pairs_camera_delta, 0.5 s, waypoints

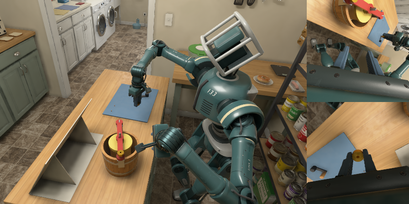R -93 6 1214, -6 80 60, -52 49 -70, 26. L 4 153 807, -23 20 95, -6 -98 19, 44. Base. Camera 1772, 6 -80 -60

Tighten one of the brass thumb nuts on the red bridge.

R: position x=-40 y=+9 z=-116 rotation rx=+2.8 ry=-36.1 rz=-27.5 grip=-26 | L: position x=-61 y=+9 z=+17 rotation rx=-4.7 ry=-14.7 rz=-48.3 | base forward=+0 left=+0 turn_left=+0.0
